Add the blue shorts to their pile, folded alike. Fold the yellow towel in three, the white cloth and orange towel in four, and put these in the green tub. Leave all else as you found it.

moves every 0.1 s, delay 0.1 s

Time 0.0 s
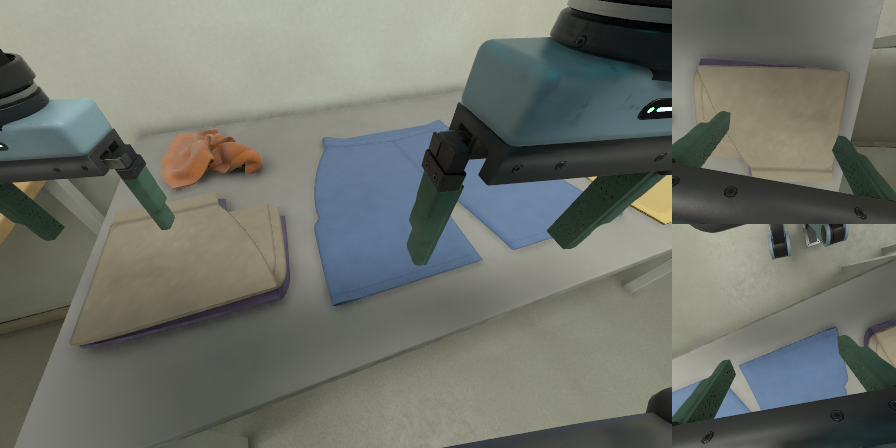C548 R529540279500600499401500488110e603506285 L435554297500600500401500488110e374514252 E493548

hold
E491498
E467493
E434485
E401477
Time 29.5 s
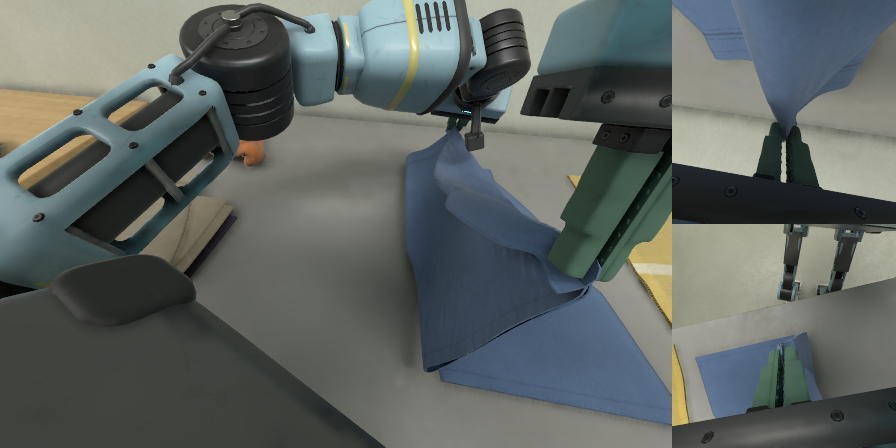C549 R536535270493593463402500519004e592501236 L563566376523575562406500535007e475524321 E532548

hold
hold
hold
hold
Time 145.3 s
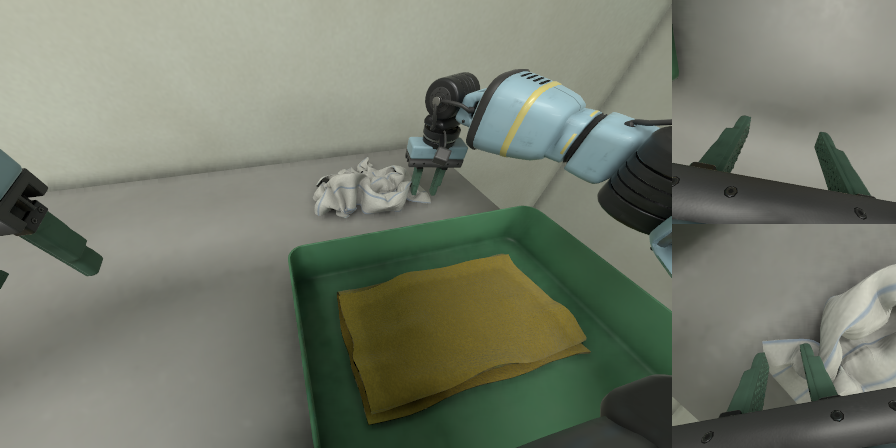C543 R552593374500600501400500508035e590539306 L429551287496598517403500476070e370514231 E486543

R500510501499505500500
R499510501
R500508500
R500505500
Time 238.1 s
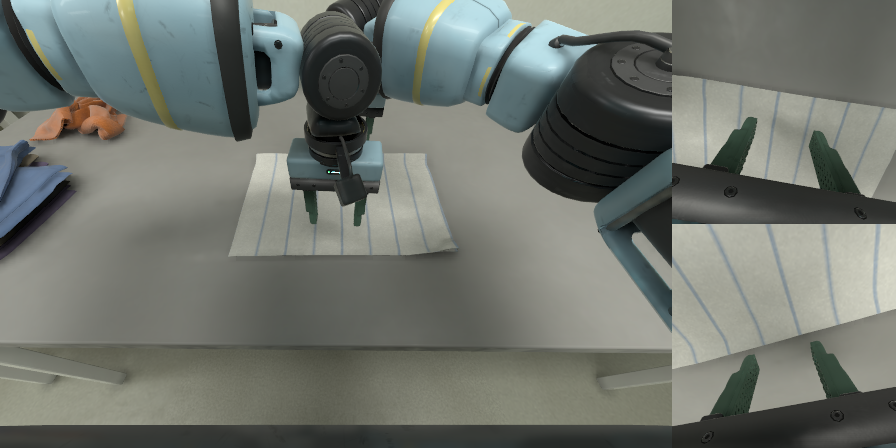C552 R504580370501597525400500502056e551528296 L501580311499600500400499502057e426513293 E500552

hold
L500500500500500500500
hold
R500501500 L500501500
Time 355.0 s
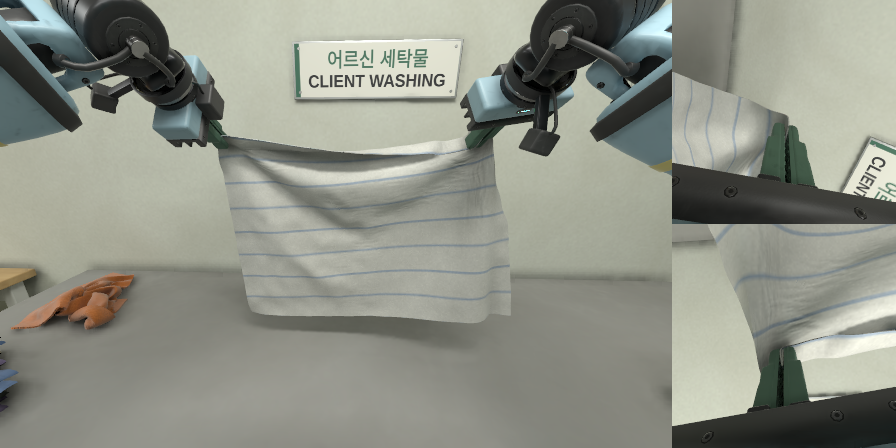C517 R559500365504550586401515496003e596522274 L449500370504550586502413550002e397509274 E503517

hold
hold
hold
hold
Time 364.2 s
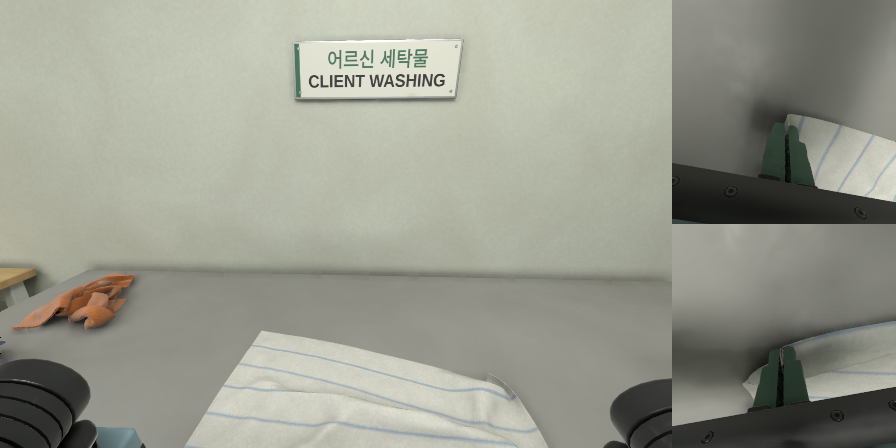C517 R556602279501600509401502488003e629559252 L443602284501600509505491599002e367546262 E503517

R501504500 L500505497
hold
hold
hold
R500500500500500500521 L500501500500500500522
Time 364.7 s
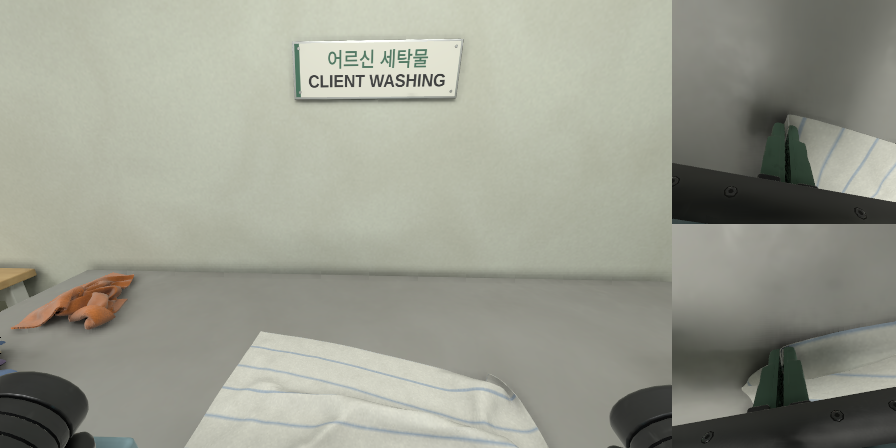C517 R556603279501600509401502488003e629560252 L443603283501600509505491599002e366547262 E503517

hold
L500500500
hold
hold
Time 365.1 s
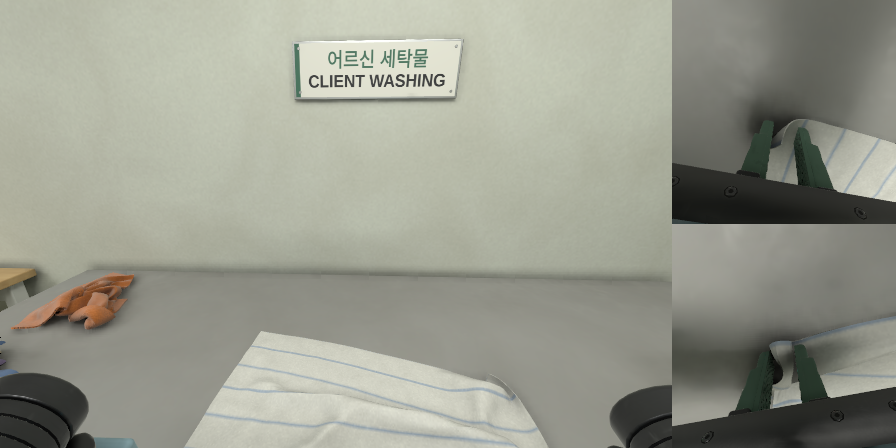C517 R556603278501600509401502488024e629560252 L443604283501600509505491599024e366547262 E503517

hold
E500508
E497532
E495565
E492594
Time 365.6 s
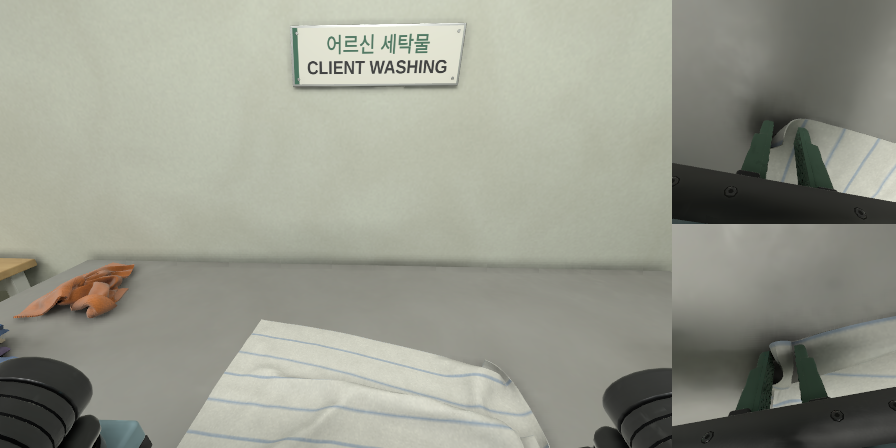C524 R556600279501600509401502487024e629557253 L442601283501600509504491600024e366544261 E502523

E491608
E491602
E494576
hold
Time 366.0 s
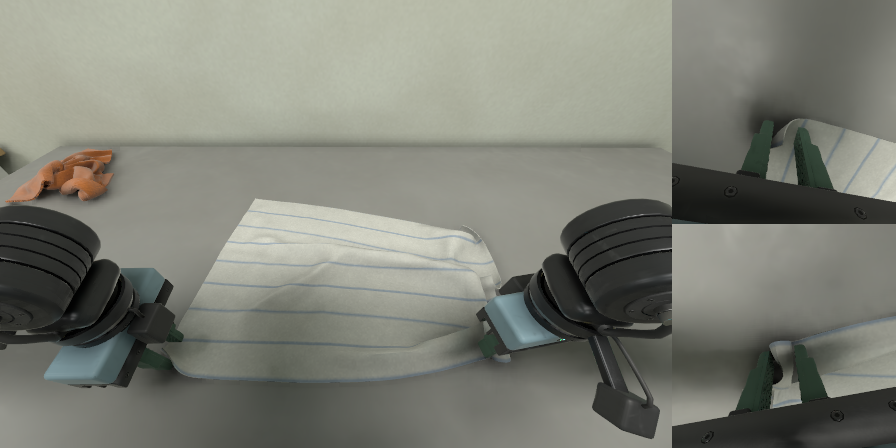C548 R554591285500600509401502483024e627547262 L440591284500600509500491600024e365535259 E500548

hold
hold
hold
hold
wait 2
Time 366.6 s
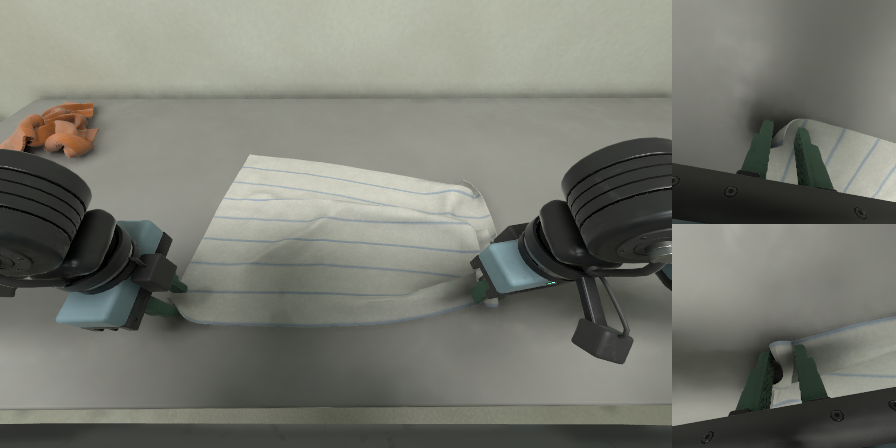C552 R553589286500600509402502483024e627546263 L440590284500600509499491600024e365533259 E500552

R501487500499500501503 L498487499499503500503
R502474500498500501506 L497475499498507500505
R502470501498501501500 L499473499497511501500
R500474504499502500500 L502478499497514501503
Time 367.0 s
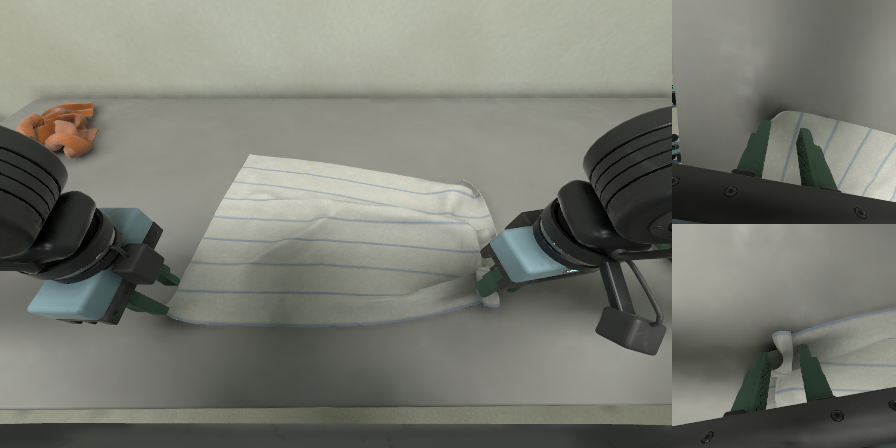C552 R554579287499600507401500484030e627542264 L440581284500600506511494599032e365530258 E500552

R498479512500503500500 L506483500498516501500
R496484519501504500504 L511488501498517500500e509489510
R494487526502505500500e490492512 L517490502499518501500e513490516
R493489531503505501500 L521492502499518501504e517493521
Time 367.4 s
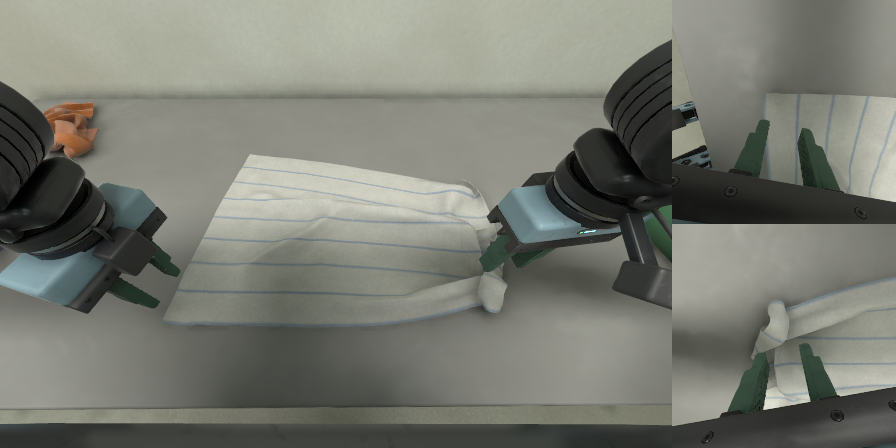C552 R552573294499600508401500489034e624539268 L444576284501600503533497594032e368526263 E500552

R491491536503504501500 L524494502499518501500e519494523
R490493538502504500505e484492516 L526494503499518500503e523494523
R489494539502504500500e482491516 L528496502499518500500e524492522
R489496538503505500500 L528498502499517500500e525494522
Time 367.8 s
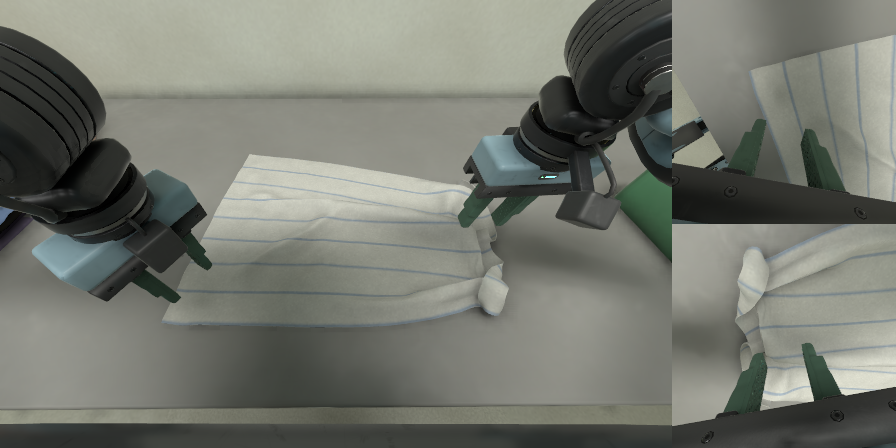C552 R548570310500599511400500495039e617536275 L455573285500600501557499582039e378523273 E500552

R489498535503505500500 L527498502499517500500
R488499533502505500503 L527499501499518500500
R486500532502505500500 L528500500500518500500
R484502531501505500500 L529502500500518500504
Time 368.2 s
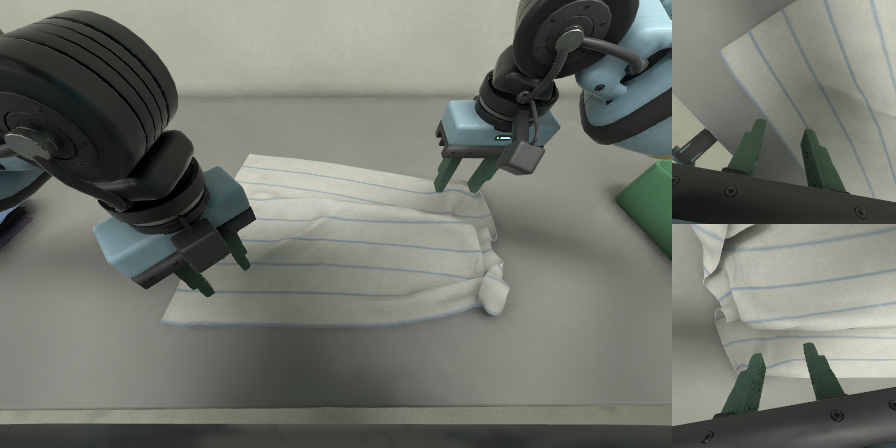C552 R543569324501599514400500503042e608535282 L467573285500600500577500564039e389522282 E500552

R482504530501505500500 L530503500500518500500
R479505531502505500500 L531503500500518500500
R477507531502505500500 L532504499500518500500
R475509531501505500503 L534505499500518500500
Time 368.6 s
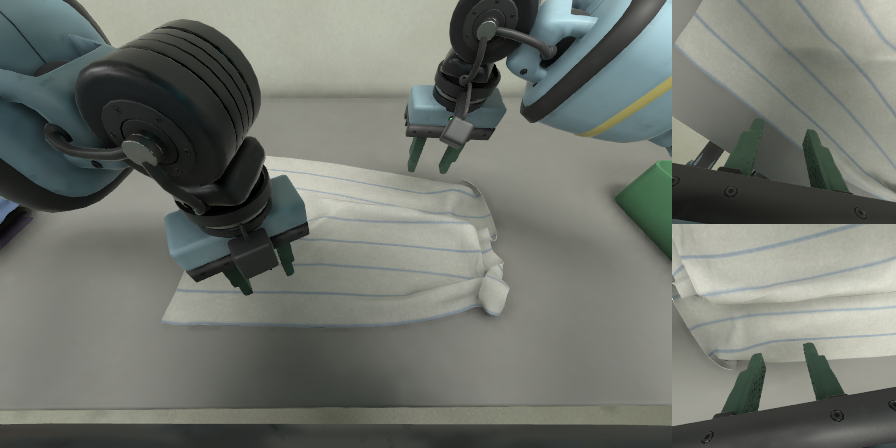C552 R534571338502599515401501510042e596535289 L481574285499600500591501541043e403522289 E500552

R474510530501505500500 L535507499500517499500
R472512530501505501500 L536508499501517499503e535501511
R470514531501505501500 L538509499501518499500
R471514530501505500500 L537509498500517500500
